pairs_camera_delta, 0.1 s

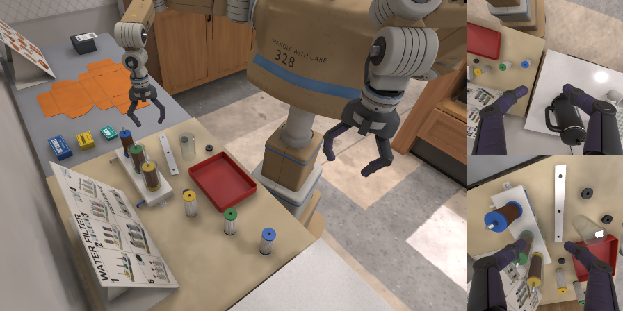R -308 -123 1064, 0 77 64, 96 -19 22, 58, tips 0 -37 146, 0 38 147. L 232 15 586, -3 69 72, 83 42 -37, 54, tips 0 35 146, 0 -35 147. Base. Camera 888, 4 -69 -72

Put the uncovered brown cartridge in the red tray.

R: position x=-53 y=-2 z=-13 rotation rx=+3.8 ry=-0.8 rz=+1.0 grip=-8 thumb thumb_x=+0 thumb_y=+2 thumb_z=+0 index index_x=+0 index_y=-3 index_z=+0 | L: position x=+0 y=+0 z=+0 rotation rx=+0.1 ry=+0.0 rz=+0.0 grip=+1 thumb thumb_x=+0 thumb_y=+0 thumb_z=+0 index index_x=+0 index_y=+0 index_z=+0 | base forward=+0 left=+0 turn_left=+0.0
